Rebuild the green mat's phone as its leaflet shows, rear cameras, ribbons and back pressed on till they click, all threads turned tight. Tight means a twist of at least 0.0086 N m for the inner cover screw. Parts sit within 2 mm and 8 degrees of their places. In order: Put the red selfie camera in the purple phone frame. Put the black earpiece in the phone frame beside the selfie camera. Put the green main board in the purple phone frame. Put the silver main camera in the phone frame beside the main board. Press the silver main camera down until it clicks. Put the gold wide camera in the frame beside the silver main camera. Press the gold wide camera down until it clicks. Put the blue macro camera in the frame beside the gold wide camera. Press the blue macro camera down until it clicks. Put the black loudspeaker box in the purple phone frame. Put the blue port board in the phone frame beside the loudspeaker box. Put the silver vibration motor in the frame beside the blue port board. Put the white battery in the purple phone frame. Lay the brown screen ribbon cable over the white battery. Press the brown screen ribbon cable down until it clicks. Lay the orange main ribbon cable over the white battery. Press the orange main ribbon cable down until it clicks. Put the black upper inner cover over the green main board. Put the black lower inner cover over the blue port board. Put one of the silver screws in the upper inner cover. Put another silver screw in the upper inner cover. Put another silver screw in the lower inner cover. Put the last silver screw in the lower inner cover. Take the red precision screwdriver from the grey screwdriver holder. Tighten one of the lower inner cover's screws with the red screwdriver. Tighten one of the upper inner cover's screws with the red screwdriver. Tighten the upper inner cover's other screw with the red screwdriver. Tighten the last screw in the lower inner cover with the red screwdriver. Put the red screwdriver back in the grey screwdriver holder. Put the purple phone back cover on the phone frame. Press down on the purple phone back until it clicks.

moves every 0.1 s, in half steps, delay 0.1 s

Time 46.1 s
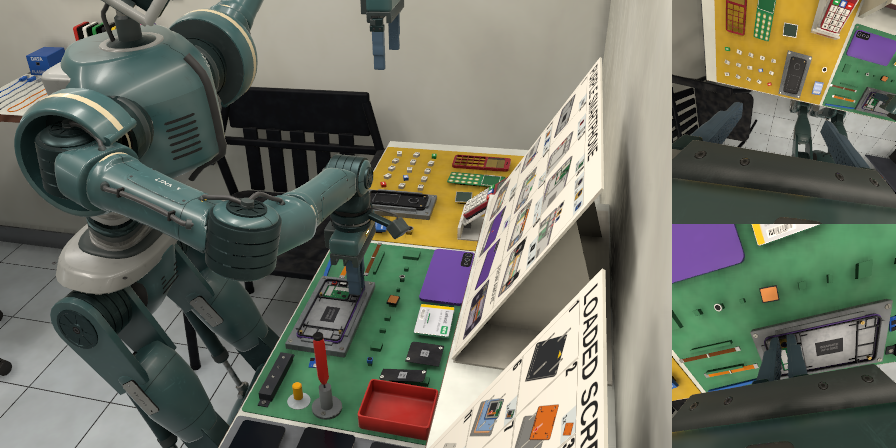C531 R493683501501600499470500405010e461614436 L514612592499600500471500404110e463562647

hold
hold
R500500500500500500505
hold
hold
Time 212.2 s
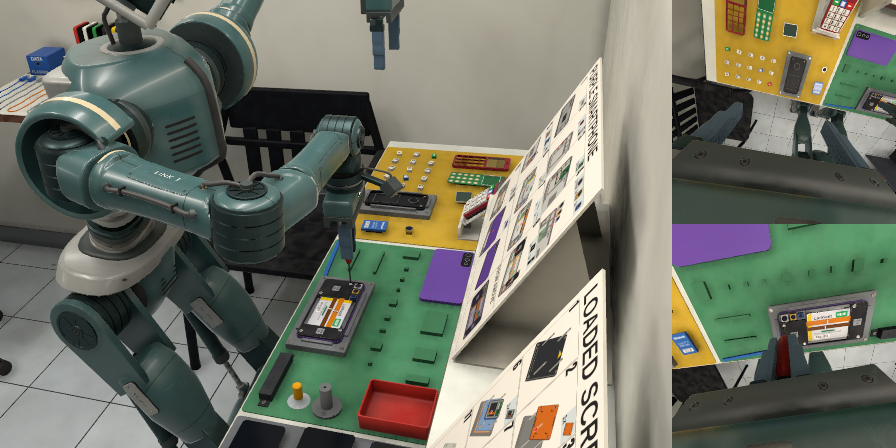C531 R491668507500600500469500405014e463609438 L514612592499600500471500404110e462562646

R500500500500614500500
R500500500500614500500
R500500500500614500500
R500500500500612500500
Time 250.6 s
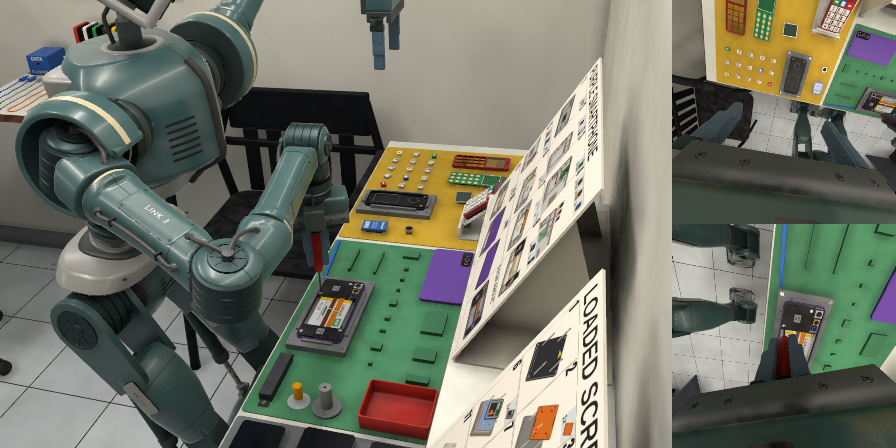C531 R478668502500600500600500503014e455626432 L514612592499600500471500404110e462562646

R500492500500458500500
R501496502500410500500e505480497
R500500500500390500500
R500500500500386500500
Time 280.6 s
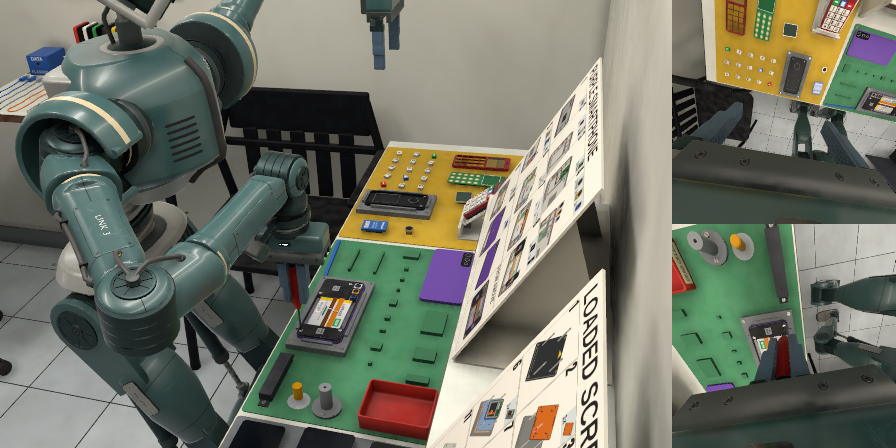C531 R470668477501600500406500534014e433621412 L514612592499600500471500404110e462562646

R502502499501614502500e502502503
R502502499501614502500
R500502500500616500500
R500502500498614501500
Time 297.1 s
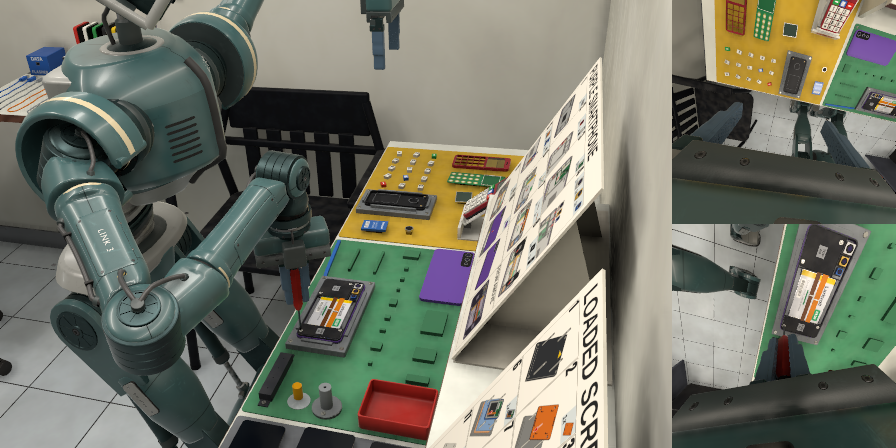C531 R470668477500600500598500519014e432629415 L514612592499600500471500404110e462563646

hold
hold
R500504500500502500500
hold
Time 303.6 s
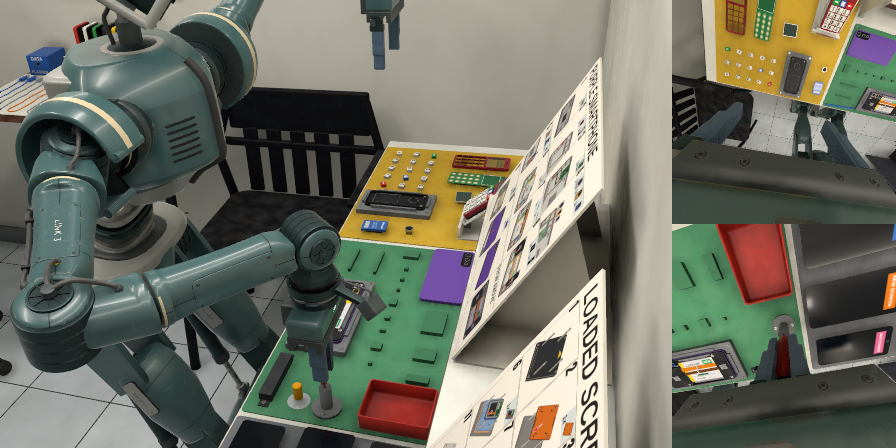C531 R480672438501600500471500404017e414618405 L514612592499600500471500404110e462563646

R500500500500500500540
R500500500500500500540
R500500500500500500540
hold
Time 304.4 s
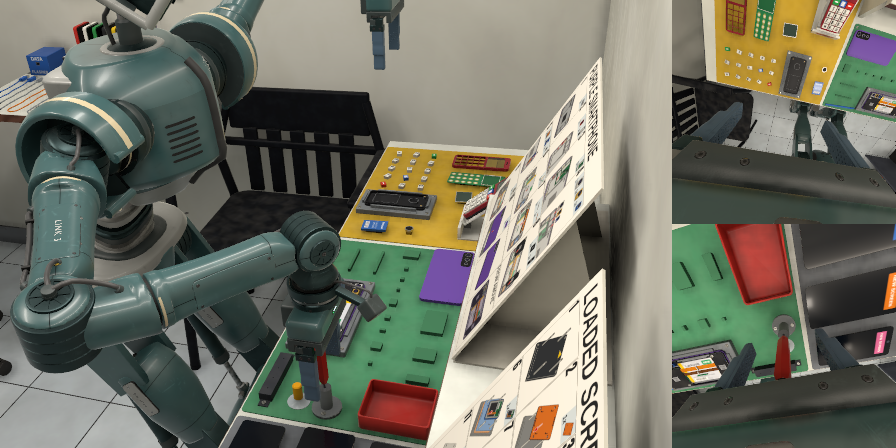C531 R480672438501600500471500404084e414618405 L514612592499600500471500404110e462563646

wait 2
R490500503
R479498508
R477498523500506500500
R480496545500512500500
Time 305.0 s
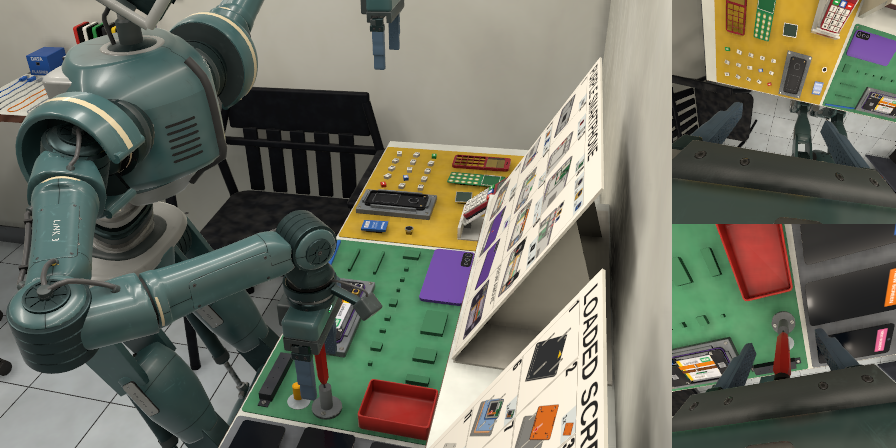C531 R478672439501600500472500404084e412618404 L514612592499600500471500404110e462563646

R505498567500518500500e542508512
R537498581500524500500e577512524
R557500587501528502500
R560500588501530502500
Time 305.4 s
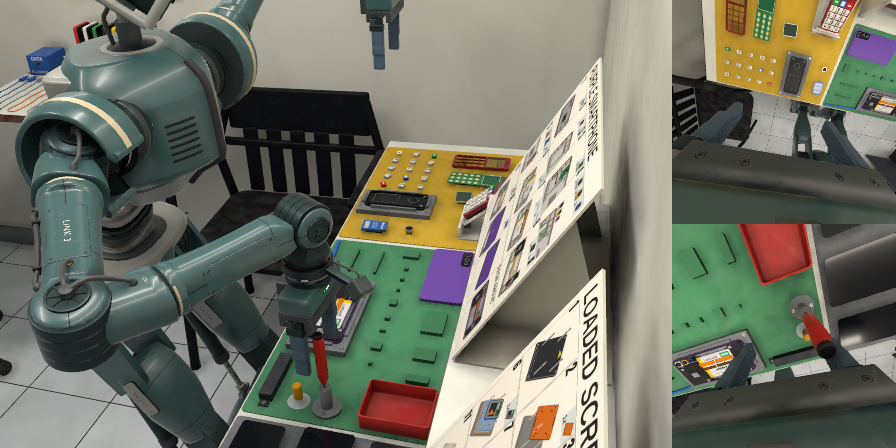C531 R480671452501600500460500409084e420619407 L514612592499600500471500404110e462563646

R558500589500530500500
R559498591499528498500
R558500589499528498500
R559500591502528499500
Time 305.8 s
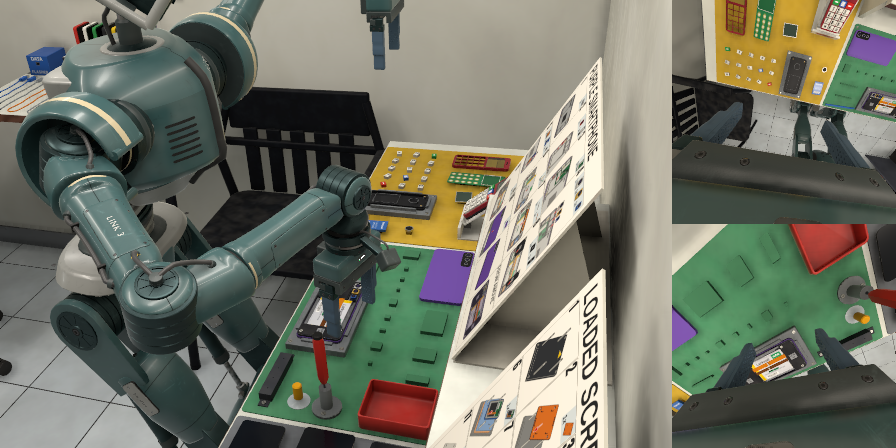C531 R493671470500600499441500419084e441623418 L514612592499600500471500404110e462563646

R558500589502528499500
R558500589501528497500
R560500588501530497500
R560498588502530499500
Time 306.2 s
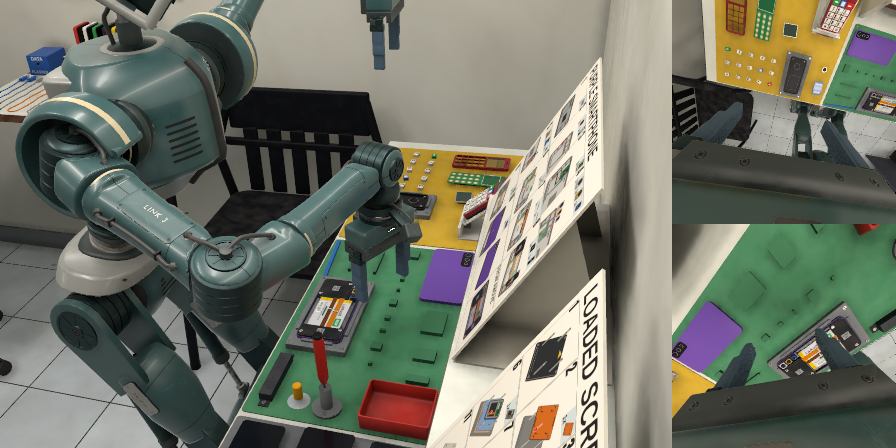C531 R506671489501600500425500434084e457625433 L514612592499600500471500404110e462563646

R558500582500536500500
R557500573499546498500
R554500556501556497500
R549500539501564497500
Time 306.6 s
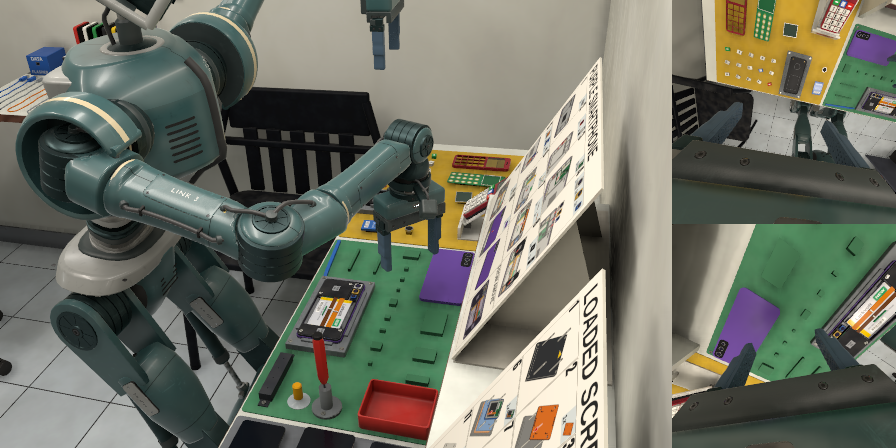C531 R519671506500600499410500457084e468624453 L514612592499600500471500404110e462563646

R545504524501566497500
R539506519501564497500
R535518516502558499500
R532530514502550499500
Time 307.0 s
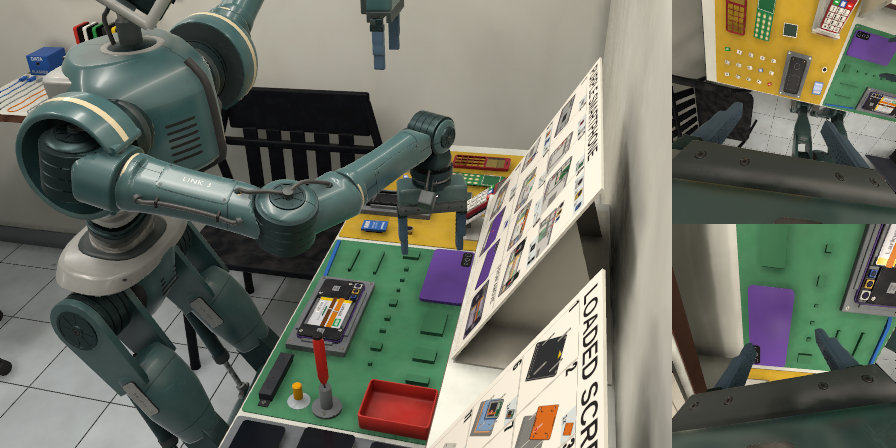C531 R528672513501600499400501503084e472623464 L514612592499600500471500404110e462563646

R520542509501534497500
R509546504499516498500
R503540501
R500526500500500500500
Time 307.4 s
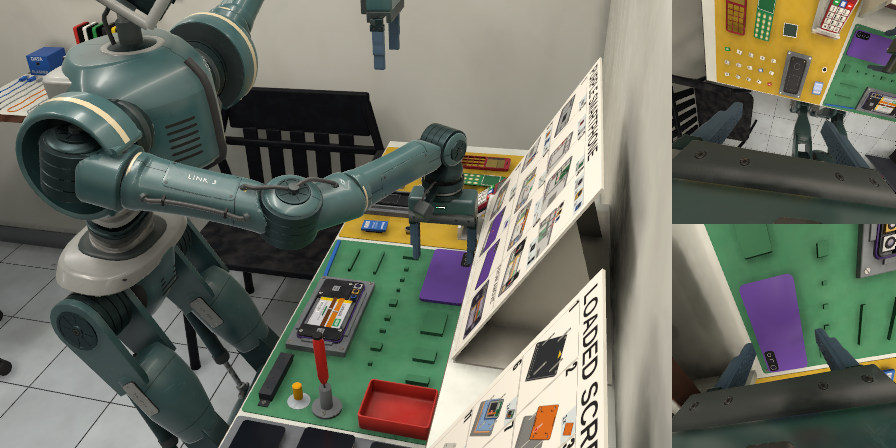C531 R533680515502600499404502529084e472625471 L514612592499600500471500404110e462563646

R500514500
hold
hold
hold
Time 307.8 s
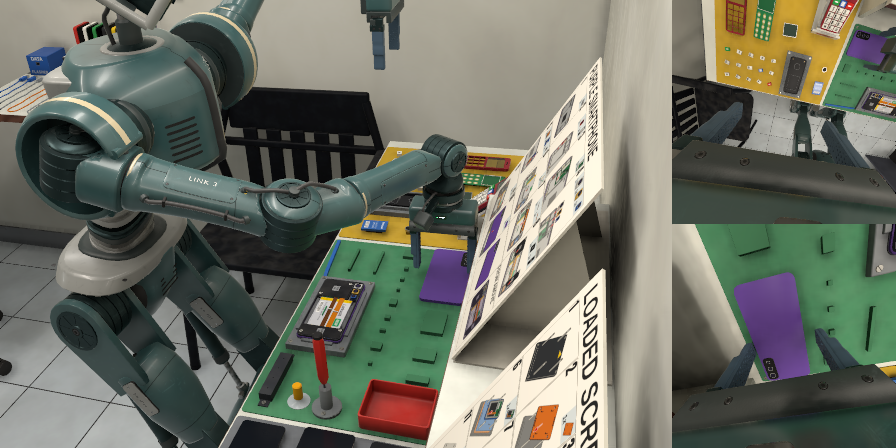C531 R533684515502600499404502529084e472627472 L514612592499600500471500404110e462563646

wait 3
R506504499
R511510496499502498500
R510516497
R504518500
R502516499
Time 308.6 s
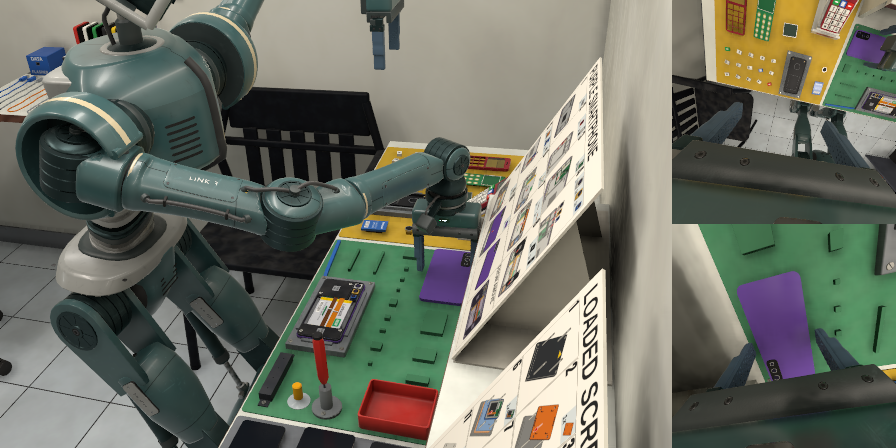C531 R535685514503600499404503529084e472627473 L514612592499600500471500404110e462563646

R500510500
R500506500
hold
hold
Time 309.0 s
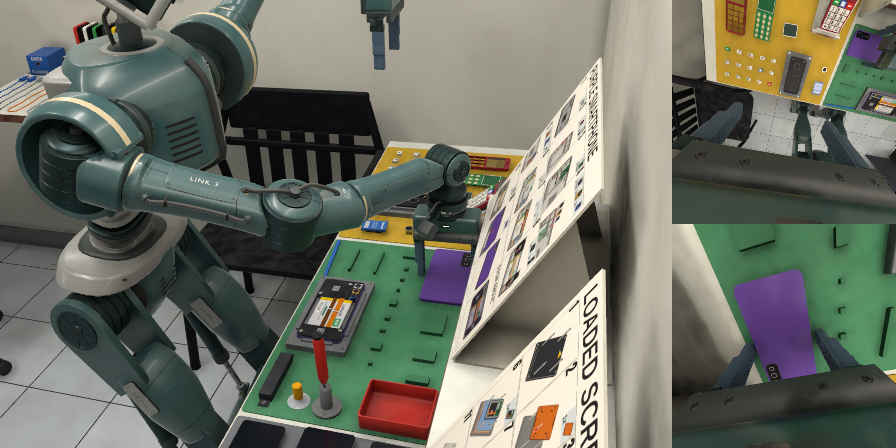C531 R535688514503600499404503529084e471628474 L514612592499600500471500404110e462563646

hold
R500500500500500500497
hold
R500500500500500500497
R500500500500500500497
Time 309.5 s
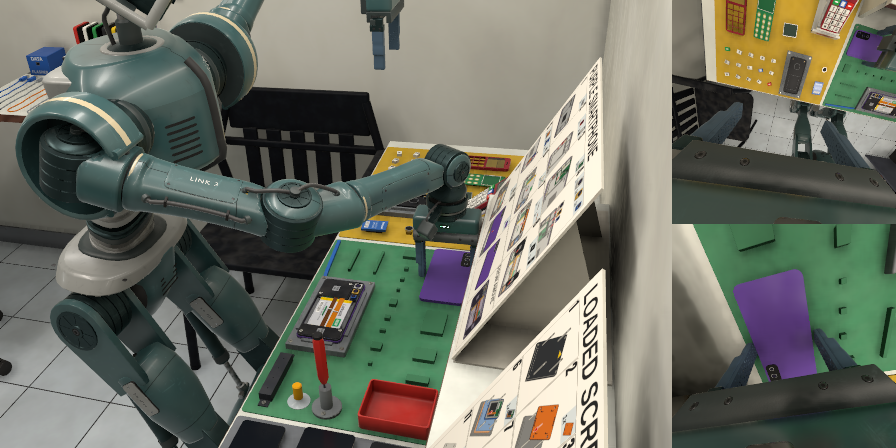C531 R535688514503600499404503529081e471628474 L514612592499600500471500404110e462563646

R500498500500500500497
R500500500500500500497
R500500500500500500497
hold
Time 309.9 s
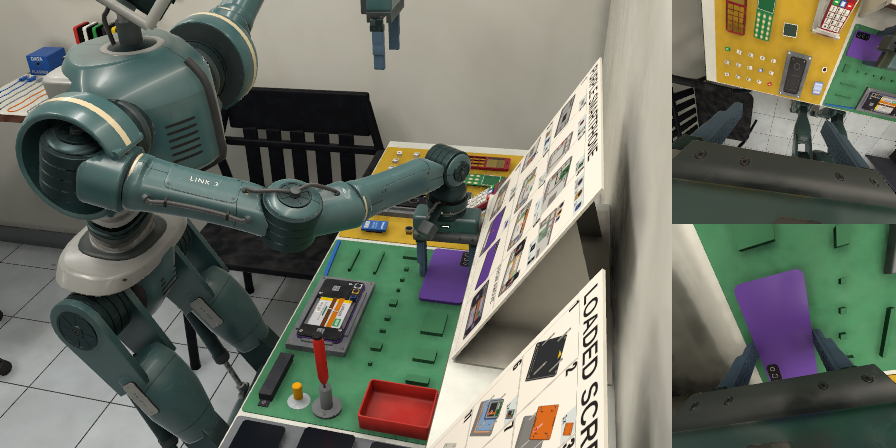C531 R535688514503600499404503529076e471628474 L514612592499600500471500404110e462563646

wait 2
R500486500
R497472499
R477460497e498498469
R451458492
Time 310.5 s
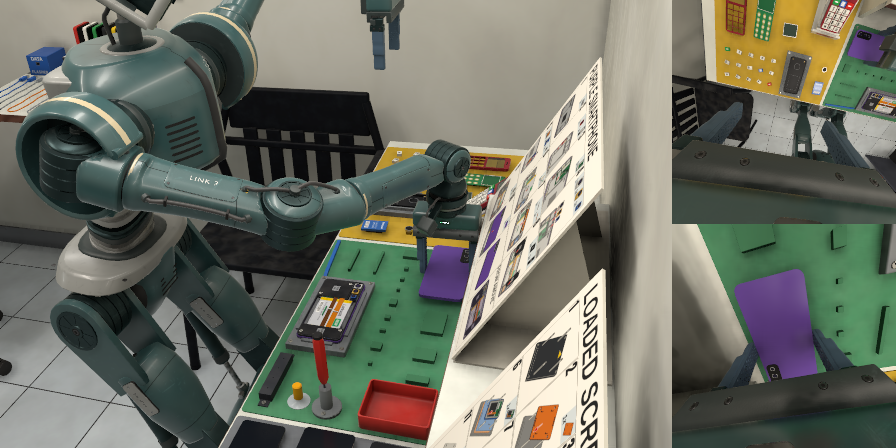C531 R535685514503600499404503529076e472627473 L514612592499600500471500404110e462563646

R425472480
R406490468
R400500453
R400502446
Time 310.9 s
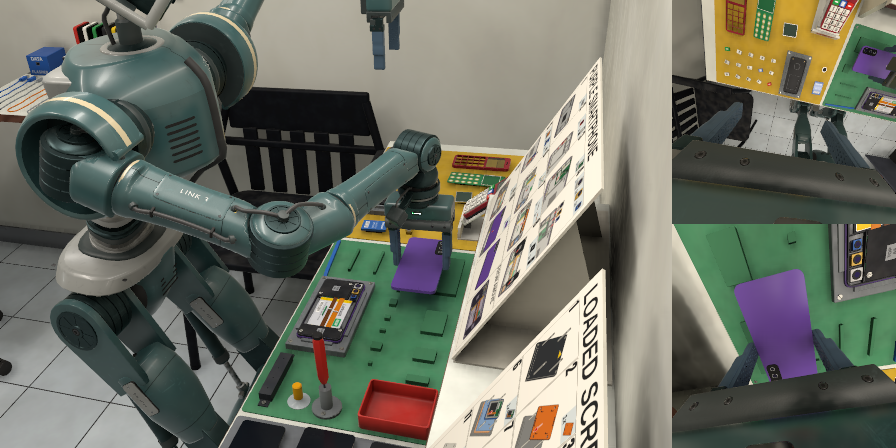C531 R520679511503600499404504529076e468630457 L514612592499600500471500404110e462563646

R403502444
R406502444
R413500447
R424502455
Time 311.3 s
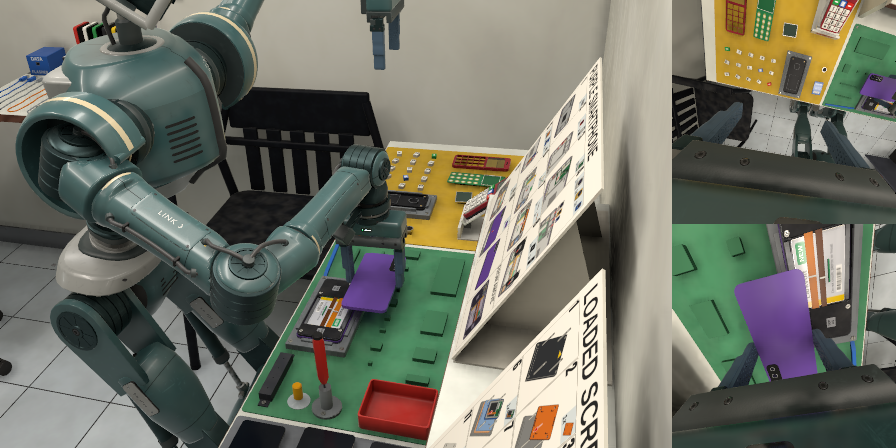C531 R499679500503600499404503529076e457634438 L514612592499600500471500404110e462563646

R439504464
R451506473
R469512483
R486516492
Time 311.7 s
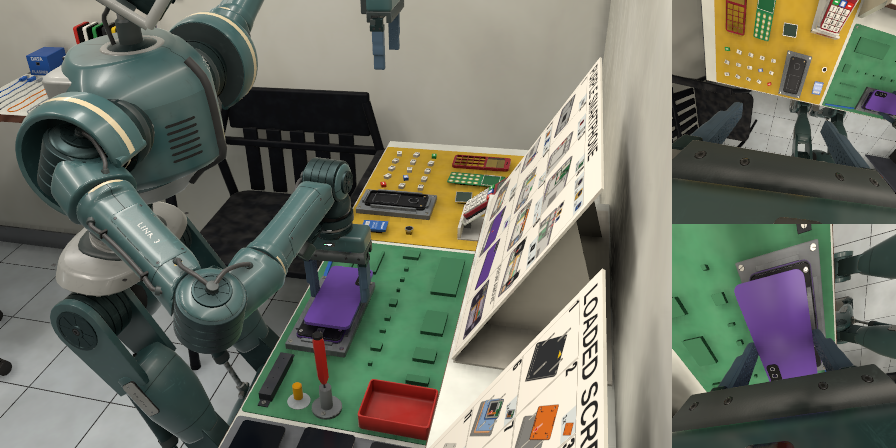C531 R485680492503600499404503529076e448635428 L514612592499600500471500404110e462563646

hold
hold
hold
hold
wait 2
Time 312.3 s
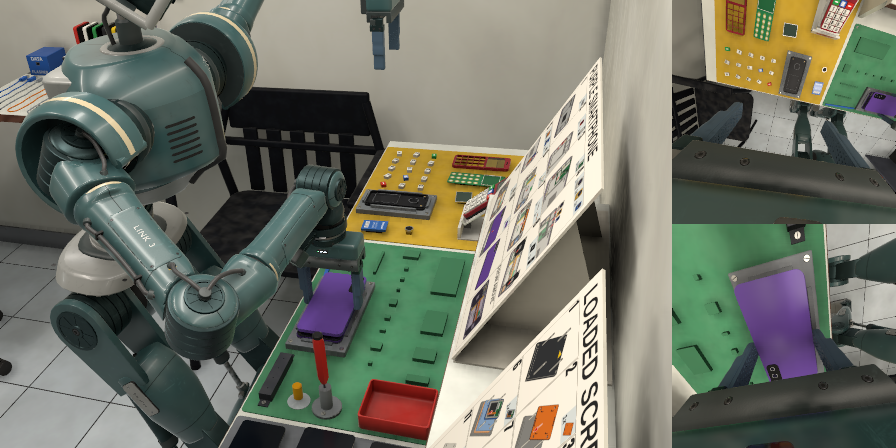C531 R483682491502600499404502529076e446635427 L514612592499600500471500404110e462563646

hold
R498506501
R497512502
R497512502
R498508501
hold
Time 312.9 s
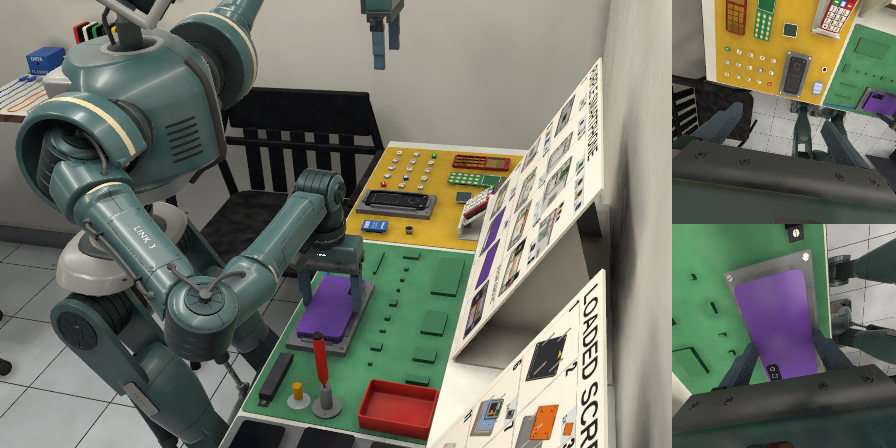C531 R483684491502600499404502529076e446636427 L514612592499600500471500404110e462563646

R500502500
hold
hold
R499500498500500500506
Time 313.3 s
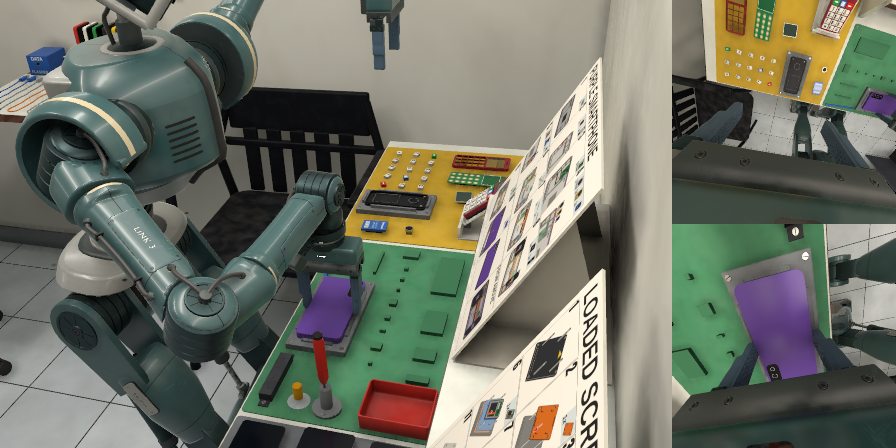C531 R483684491502600499404502529076e446636427 L514612592499600500471500404110e462563646

hold
R500500500
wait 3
R500498500
R500494500
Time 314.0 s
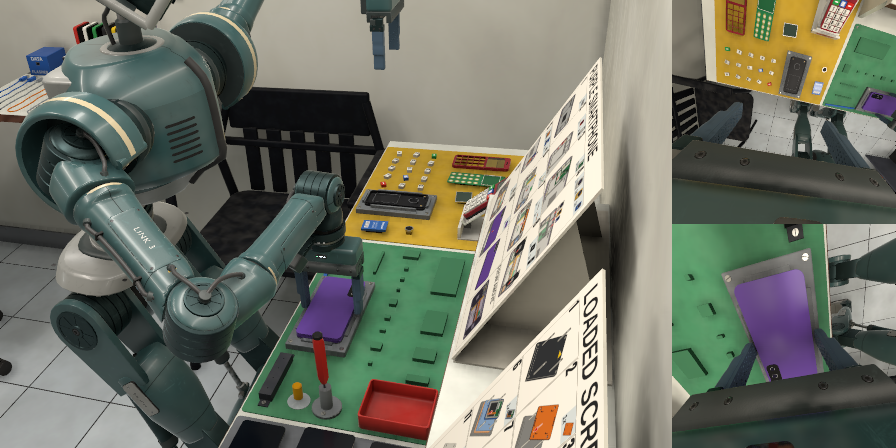C531 R483684491502600499404502529082e445636427 L514612592499600500471500404110e462563646

R500490500
R501490502
R501490502
hold
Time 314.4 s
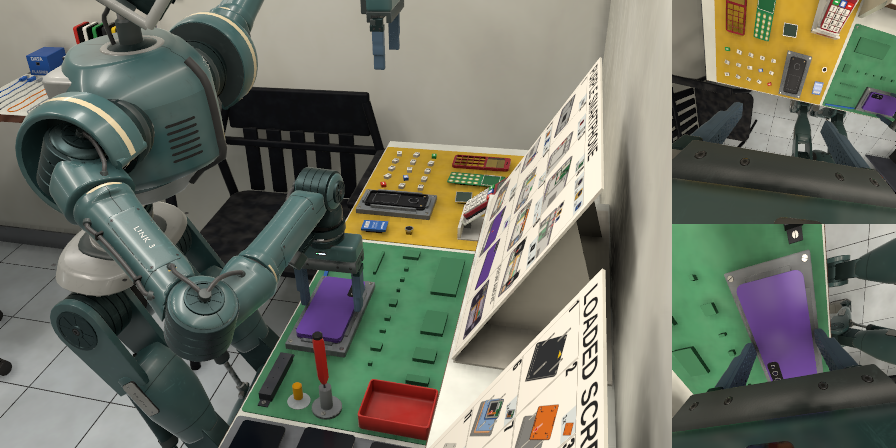C531 R483683491502600499404502529082e446636427 L514612592499600500471500404110e462563646

hold
hold
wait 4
R500500500500500500466
hold
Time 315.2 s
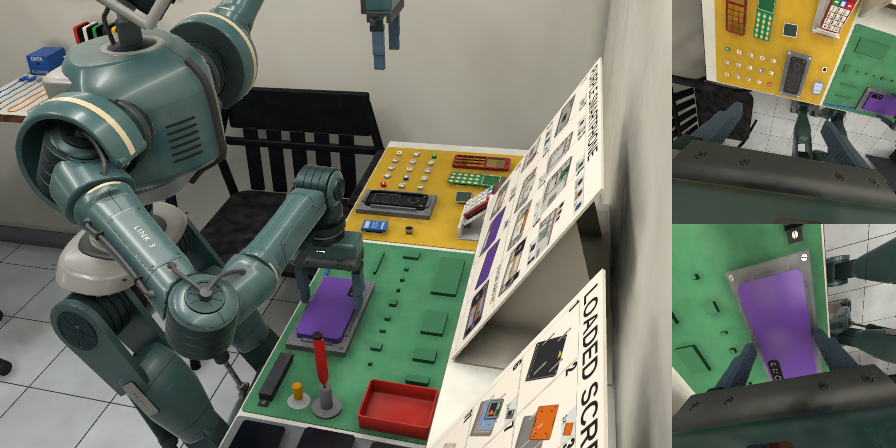C531 R483682491502600499404502529082e446636427 L514612592499600500471500404110e462563646

hold
hold
hold
hold
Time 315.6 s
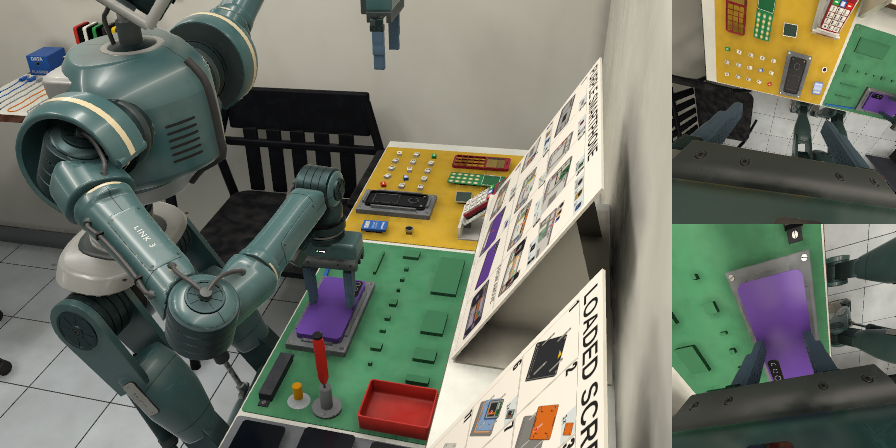C531 R483682491502600499404502529049e446636427 L514612592499600500471500404110e462563646

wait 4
R500502500
R500508500
R500512500e494512501
R500512500
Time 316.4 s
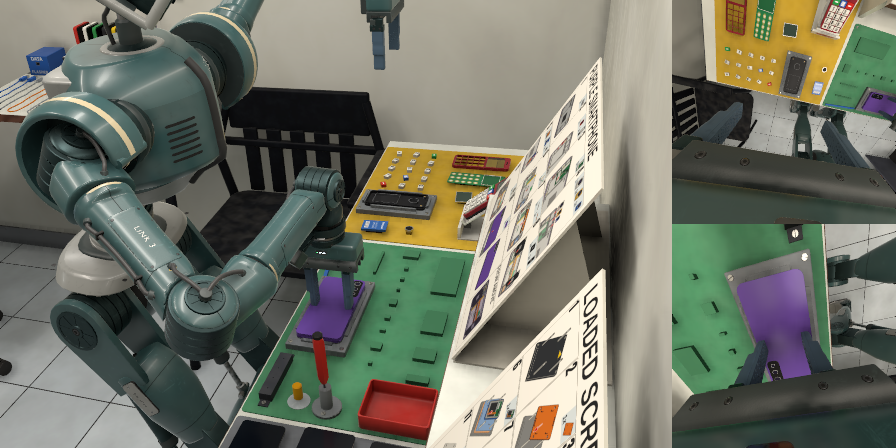C531 R483683491502600499404502529048e446636427 L514612592499600500471500404110e462563646

R500514500
R500520500
R502524499
R501528497
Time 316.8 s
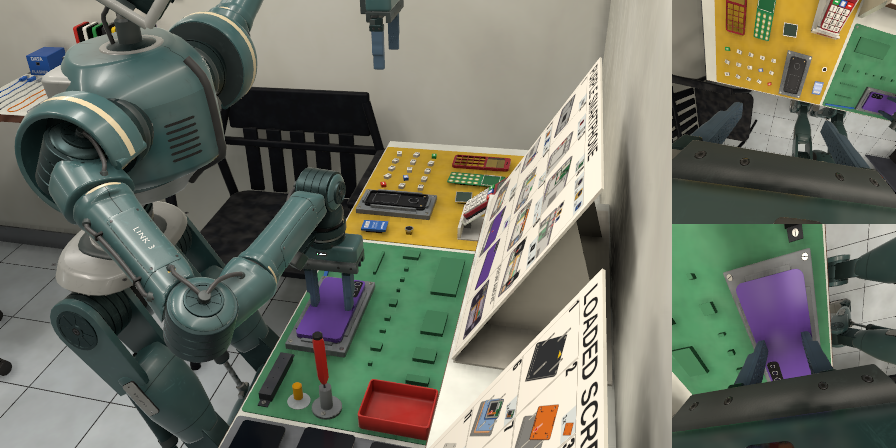C531 R483683491502600499404502529048e445637428 L514612592499600500471500404110e462562646

R501532497
R502502499500500500500
hold
hold
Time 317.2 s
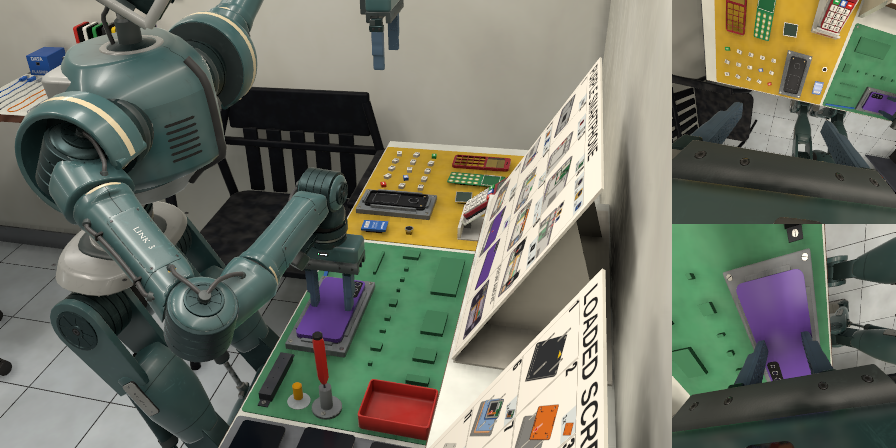C531 R483683491500600500404500529048e446637428 L514613592499600500471500404110e462563646

hold
hold
hold
R497498499499500498500
R497494499
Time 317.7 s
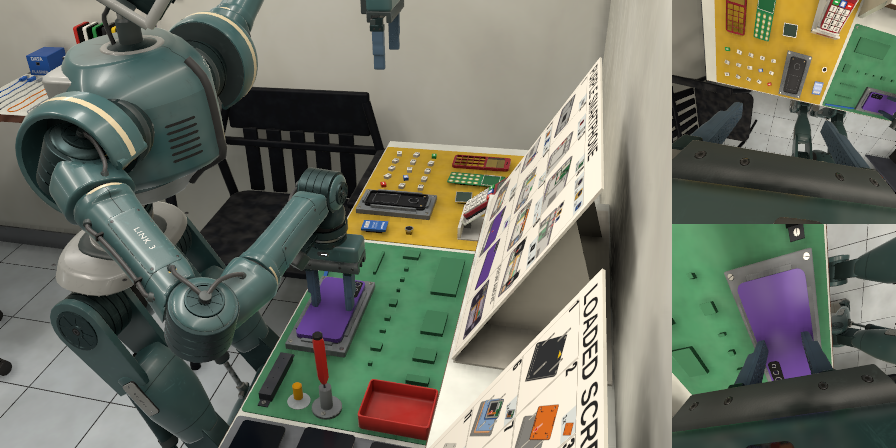C531 R483683491501600499404501529048e446637428 L514612592499600500471500404110e462562646

hold
R500494500
hold
hold
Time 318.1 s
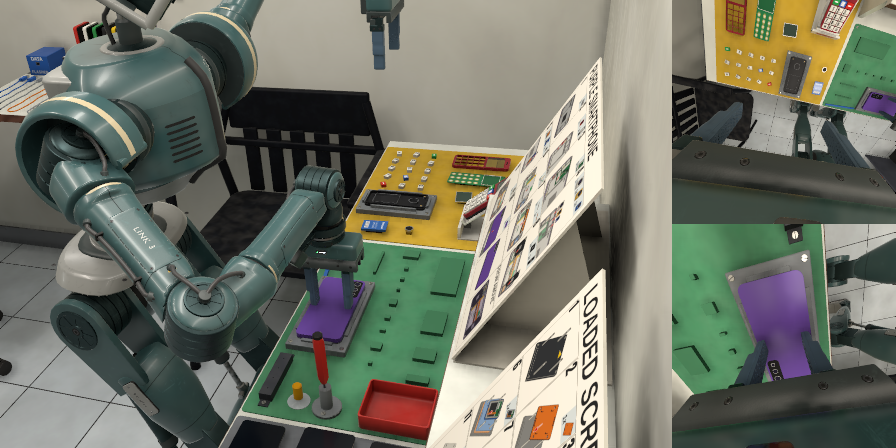C531 R483682491502600499404502529048e446636427 L514612592499600500471500404110e462562646

hold
R500488500500500500532
R500476500500498500500
R496456500500492500500e510472494
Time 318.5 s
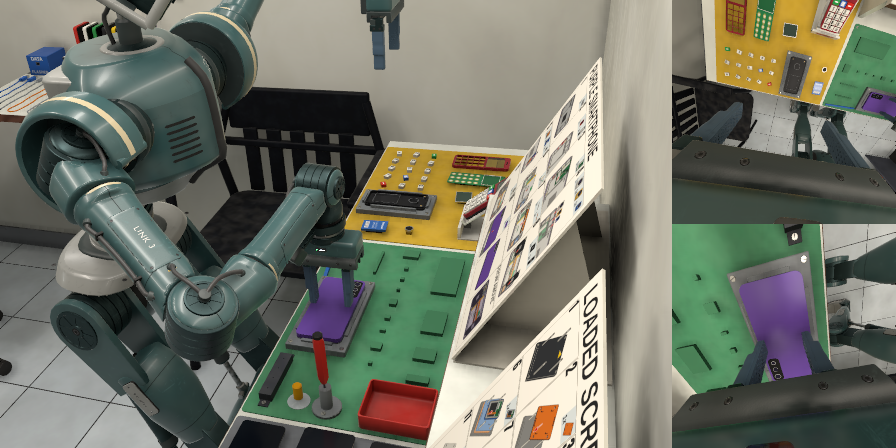C531 R483680491502600499404502529054e446636427 L514612592499600500471500404110e462562646

R487440501500482500500e514450489
R472436500500464500500e510440482
R459438501501446502500e505438481
R453440503499438503500e504444484
